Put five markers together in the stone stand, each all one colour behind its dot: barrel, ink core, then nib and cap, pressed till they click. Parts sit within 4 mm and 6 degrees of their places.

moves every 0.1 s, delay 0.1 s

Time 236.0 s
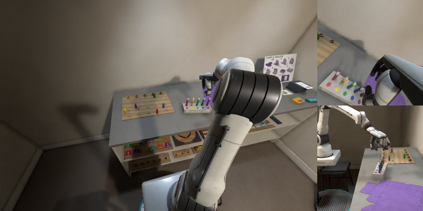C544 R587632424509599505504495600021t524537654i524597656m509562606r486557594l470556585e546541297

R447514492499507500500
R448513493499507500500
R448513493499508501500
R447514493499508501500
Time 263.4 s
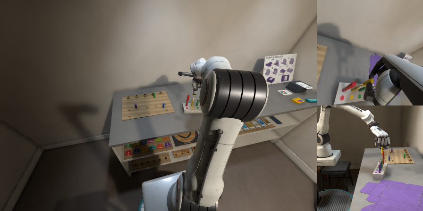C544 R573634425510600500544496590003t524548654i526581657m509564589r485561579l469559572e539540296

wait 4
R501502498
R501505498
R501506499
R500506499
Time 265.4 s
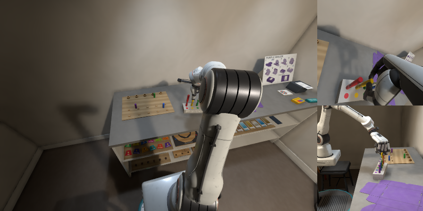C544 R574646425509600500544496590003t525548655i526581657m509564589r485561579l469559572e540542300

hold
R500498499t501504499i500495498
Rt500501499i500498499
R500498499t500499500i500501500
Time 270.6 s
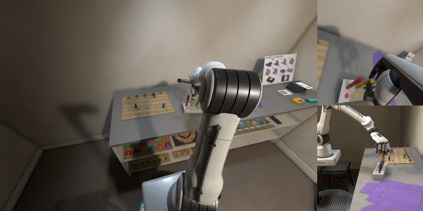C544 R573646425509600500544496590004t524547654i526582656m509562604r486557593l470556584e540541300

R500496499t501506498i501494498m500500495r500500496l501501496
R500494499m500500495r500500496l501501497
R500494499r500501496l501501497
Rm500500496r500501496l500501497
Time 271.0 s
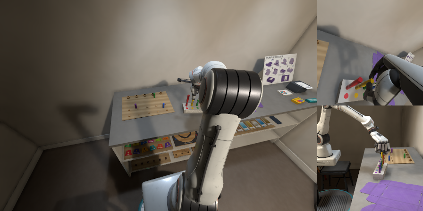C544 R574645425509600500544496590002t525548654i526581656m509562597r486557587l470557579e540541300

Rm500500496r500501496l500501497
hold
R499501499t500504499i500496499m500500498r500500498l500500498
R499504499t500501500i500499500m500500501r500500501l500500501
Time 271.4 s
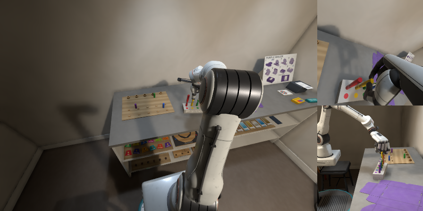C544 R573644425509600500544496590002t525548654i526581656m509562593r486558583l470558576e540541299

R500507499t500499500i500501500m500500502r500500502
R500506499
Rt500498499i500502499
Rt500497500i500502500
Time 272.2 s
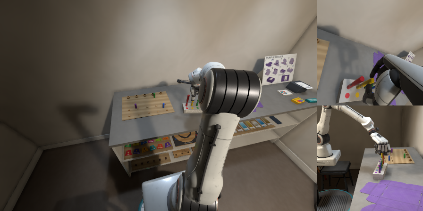C544 R573647425509600500544496590014t525541654i525591656m509561599r486558587l469557578e540542300

R500496499i500501500m500500505r499500503l500500502
R500486499t499496500i499504500r500500503l500500502
R498476501t499496500r500500503l500500502
R486474507500501500500r500500503l500500502
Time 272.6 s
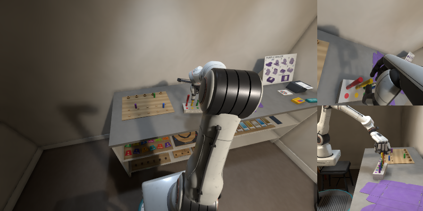C544 R573643425509600500544496590018t524539654i524594656m509561605r486558591l469557581e540541299

R471481513r500500503l501499502
R459494520500502500500
R454507523499503500500
R451514524499503500500l501499501
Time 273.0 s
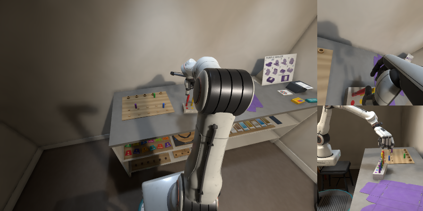C544 R560638432508600500547496588021t524536655i524596656m509561605r486558594l469557583e537542301

R451514524500503500500
R453513523500503500500
R452513524500503501500
R452512523500503501500
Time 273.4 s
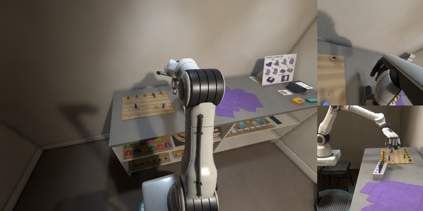C544 R539644442509600498551498586021t524536655i524596656m509561605r486557594l470556584e530548313

R452512523500503501500
R452513524500503500500
R453513524500503500500
R452513524500503501500
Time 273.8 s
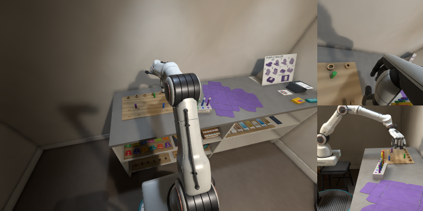C544 R518650453508600496556499583021t524536655i524596656m509561605r486557594l470556584e522558325

R453513523
R457518521501502501500
R463522518501502501500
R477524512
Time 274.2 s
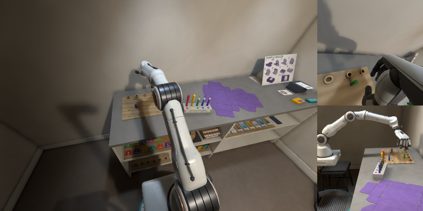C544 R499657462507600495559500581021t524536655i524596656m509561605r486557594l470556584e512574337

R489523506
R497514501
R500505500
R501500499
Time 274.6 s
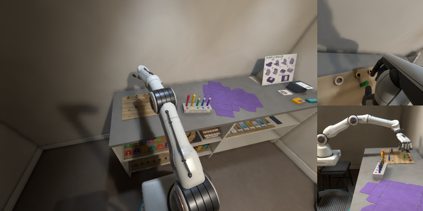C544 R494665465507600496559500581021t524536655i524596656m509561605r486557594l470556584e508584342

hold
R501499499500500500500
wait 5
R502499499
hold
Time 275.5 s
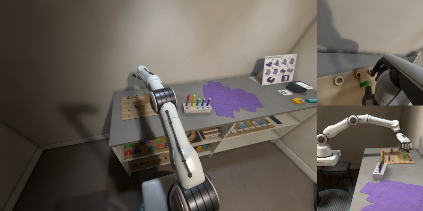C544 R494665465507600496559500581021t524536655i524596656m509561605r486557594l470556584e508583342

hold
hold
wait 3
R500505500t501505500i501495500
R500511500
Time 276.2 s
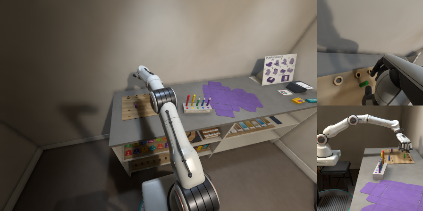C544 R494666465507600496559500581021t524536655i524596656m509561605r486557594l470556584e508583342

R500514499i501495500
R501512499t500502500i500495500
R501509499t500502500i500495500
R501507500t500502500i500495500
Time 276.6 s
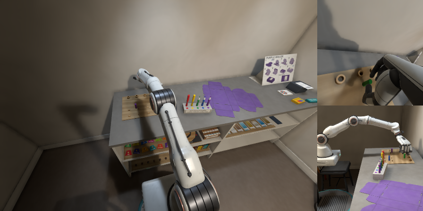C544 R494672465507600495559500581012t524542655i525589656m509561605r486557594l470556584e508585343

R501504500t500503500i501495500
R501501499t500504500i501495500
Rt500504500i501495500
Rt500504500i500495500
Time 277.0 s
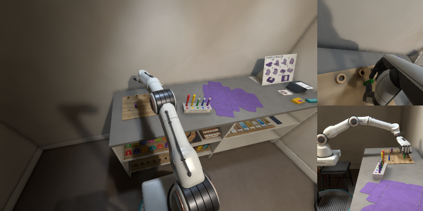C544 R494673465507600496559500581006t525545655i526583657m509561605r486557594l470556584e508586343

Rt500504500i500495500
Rt500500499i500499499
Rt500502498i500497498m499500497r500500497l500500498
Rt501504497i501496497m500499495r500500496l501500496
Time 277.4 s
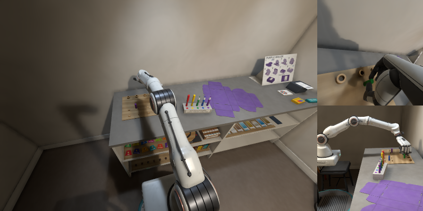C544 R494673465507600496559500581004t524546655i526581657m509561605r486557594l470556584e508586343

R500498499r500500496
R500492499t501506498i501495498m500500495r500500496l501501496
R501485499m500500495r500500496l501501496
R501477500i501494498r500500496
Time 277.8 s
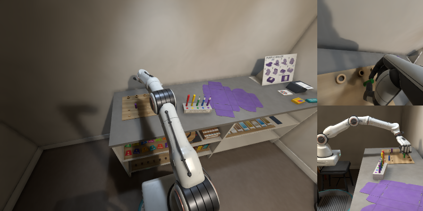C544 R494672465507600496559500581002t525547654i526580656m509561599r486557589l470556579e508586343

R501473500m500500496r500501496l500501497
R501471499t500506498m500500496r499501496l500501497
R501475499m500500496r499501496l500501497
R501485499m500501497r499501496l500501497
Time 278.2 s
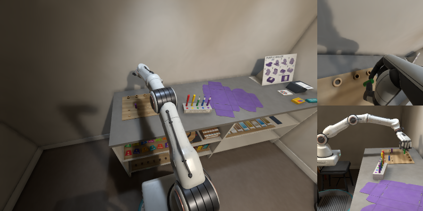C544 R494661465507600496559499581002t525548654i526580657m509561593r486558584l470558575e508583341

hold
Rm500502498r500502498l500501498
hold
R502498498
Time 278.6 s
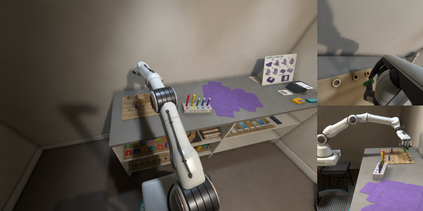C544 R494658465507600496559500581002t524548654i526580657m509563590r486559580l469559572e508582341

R511495494i501494497m500501499r499502499
R523491490
R536486484500499500500
R544483480500498500500
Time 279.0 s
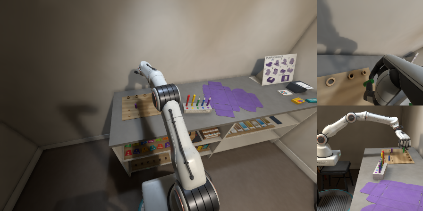C544 R501656463507600496559499581003t524548654i526580657m509564589r485561580l469559572e511577339

R548481478501498500500
R549481477500498500500
R549481478500497500500
R549481478500497499500
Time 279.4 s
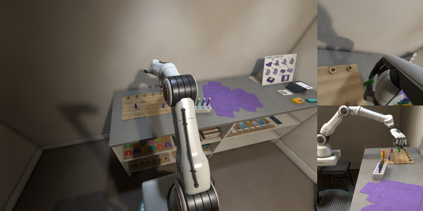C544 R521649453507600497556499583003t524548654i526580657m509564589r485561580l469559572e521560328

R548482478500498499500
R549482477500498499500
R549482478500497499500
R549481478500497499500
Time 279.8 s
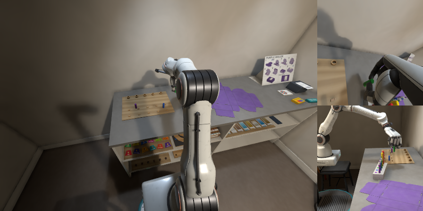C544 R542641444508600498552497585003t524548654i526580657m509564589r485561580l469559572e529550317

R549481478501497499500
R548481478501497499500
R548482478500498499500
R548482478500498500500
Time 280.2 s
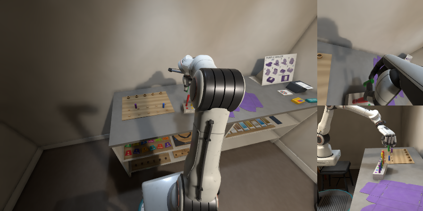C544 R563633435509600500548495588003t524548654i526580657m509564589r485561580l469559572e536544305

R547487478500498500500
R544493479500498499500
R530506486
R515516492
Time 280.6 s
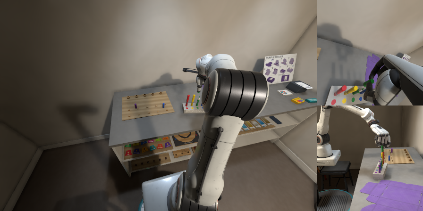C544 R582629427509600501545495589003t524548654i526580657m509564589r485561579l469559572e541541298

R504515497
R501505499
R500500499
hold
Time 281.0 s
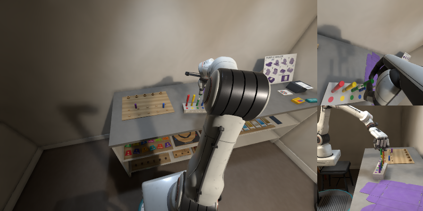C544 R585634426510600501545495589003t524548654i526580657m509564589r485561580l469559572e542541298

hold
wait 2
R499499499
R498499499
hold
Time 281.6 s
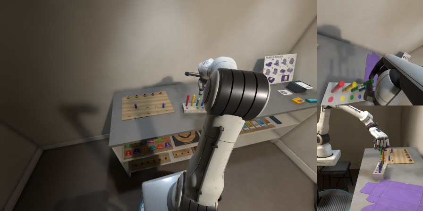C544 R584634426510600501545495589003t524548654i526580657m509564589r485561580l469559572e542541298

hold
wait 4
R501501499
R502504499501500500500
R501506499
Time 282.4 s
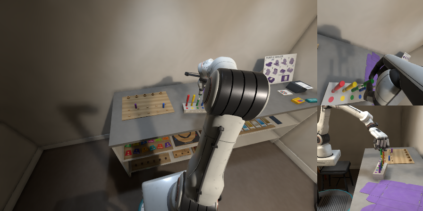C544 R584635426510600501545495589003t524548654i526580657m509564589r485561580l469559572e542541298

R500506499
R499508499t502506499
R500511498
R500513498
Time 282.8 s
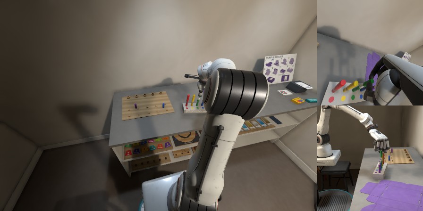C544 R585638426510600501545494589003t525548655i526580657m509564589r485561580l469559572e542541299

R500512499
R500510500
R499509499
R499507498
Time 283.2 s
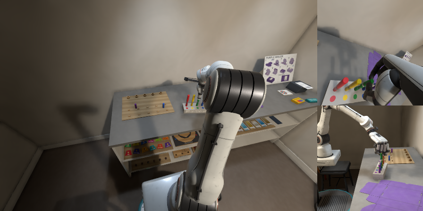C544 R585644426510600501545495589003t525548655i526580657m509564589r485561580l469559572e543542301

R500504499
R500501499
R500500499
hold
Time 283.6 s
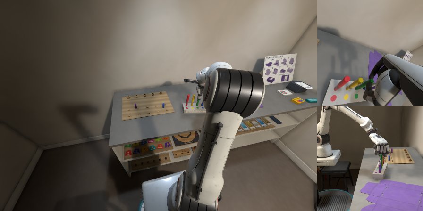C544 R585646426510600501545494589003t525548655i526580657m509564589r485561580l469559572e543542301

hold
hold
R500499499t500503499i500497498
R500498499t500500501i500499500
Rt500499500i500501500
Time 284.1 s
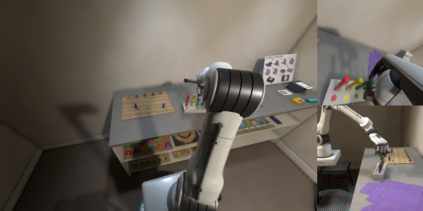C544 R585646426510600501545494589003t525548655i526580657m509564589r485561580l469559572e543542301

R500497499t500498500i500502500
R500492498t500498499i500502499
R500486498t500497499i500503499
R500483499t500494500i499508500m500499506r500497504l501498505
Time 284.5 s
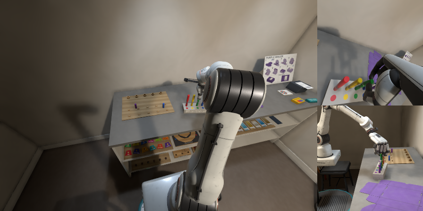C544 R585643425510600501545494589007t525545655i526583656m509564589r485561580l469559572e543542301

R500485501t500497500m500499508r501496505l500498505
R502491504t500499500m500499508r500499507l501497508
R505496509m500500509r500499504l501498506
R506500510m500499508r500500503l501500504
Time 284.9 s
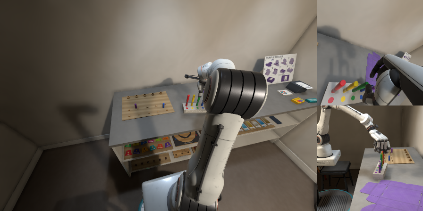C544 R585639427510600501545494589013t525542655i525590657m509563597r486558586l469556579e542542300

R505502509r500500503l501500502
R503504505r500500503l501500503
R501505501m499500502r500500503
R500508498r500500503l500500502
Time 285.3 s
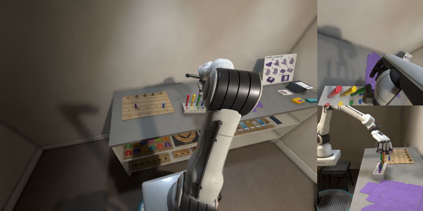C544 R587640430510600501545495589013t525542655i525591657m509562604r486558590l470556583e544544304

R500511497r500500503l500500501
R500513497
R500516497t500498503r500499502
R500518497
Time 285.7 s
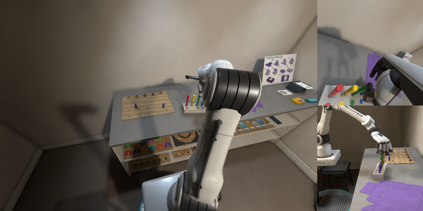C544 R587642431510600502545494589008t525546651i525591657m508562605r486558593l469556584e544544305

R500520496t499494505
R501519496t499492507
R502517497t499490508
R502511498t500488510
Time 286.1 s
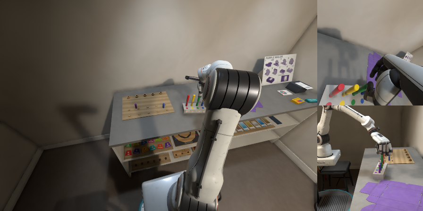C544 R587643431509600502545494589006t524549649i525591657m508562605r486557594l469556584e544544305

R502504499t500487510
R501497499500500499500t500487510
R500492499t500489508
R498492495
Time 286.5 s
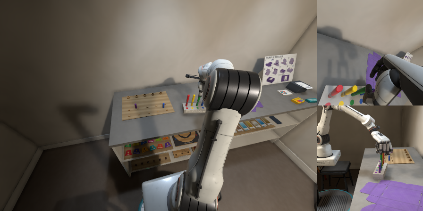C544 R587640430509600501545495589015t524540657i525591657m508562605r486557594l469556584e544544304

R496494490t500496502
R494497487t500500499
R494499487t501505497
R496505491t501508495
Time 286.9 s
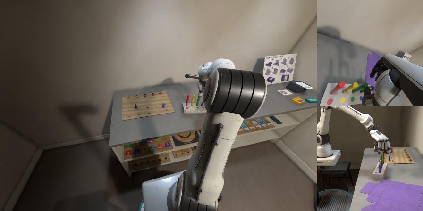C544 R585639427510600502545494589020t524535660i525591657m508562605r486557594l469556584e543542301

R498509496t500507496
R500515499
R500517499
R500510500
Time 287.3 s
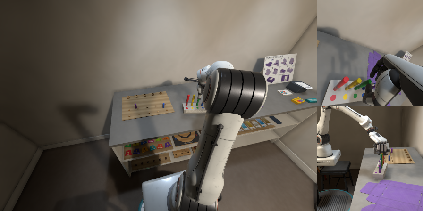C544 R585644425510600501545495589012t524542655i525591657m508562605r486557594l469556584e542542300

hold
R500499499
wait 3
Rt500502500i500495500
hold
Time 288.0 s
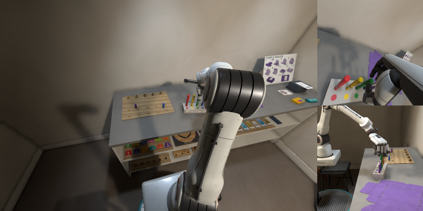C544 R585646425510600501545494589012t524542655i525591657m508562605r486557594l469556584e543542301

Rt500503500i500495500
Rt500504499i501494499
Ri501494499
Rt500503500i501494500
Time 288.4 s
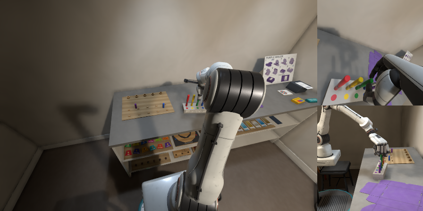C544 R585646425510600501545494589007t524545655i525586657m508561605r486557594l469556584e543542301

Rt500498500i500499500
Rt500501499i500498499m500500499r500500499
Rt500504497i500497497m500500496r500500496l501501497
Rt501506497i501495497m501500495l501501496
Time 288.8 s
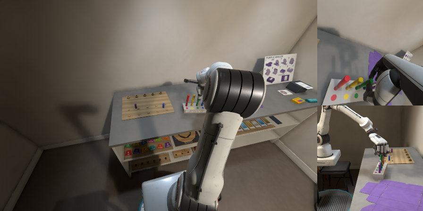C544 R585646425510600501545494589005t524546655i526582657m508561605r486557594l469556584e543542301

R500498499t501505498m500500495r500500496
R500495499t501506499i501495499m500500495r500500496l501501496
R500493499m500500496r500500496
Rm500500496r500501496l501501497
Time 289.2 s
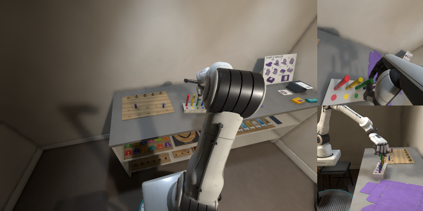C544 R585645425510600501545494589002t524548654i526581656m509562599r486557589l470557580e543542301

Ri501494497m500500496r500501496l500501497
Rm500500496r500501496l500501497
Rm500500496r500501496l500501497
R499502499t500503499i500497499m500500499r500500499l500500499
